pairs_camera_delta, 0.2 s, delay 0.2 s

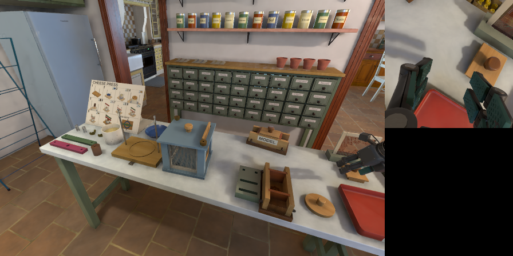R 623 154 679, 2 52 85, 100 3 -5, 62. Base. Camera 581, 0 -86 -51

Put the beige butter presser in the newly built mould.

position x=+53 y=-23 z=+31 rotation rx=+1.2 ry=+15.7 rz=+8.5 | base forward=+0 left=+0 turn_left=+0.0
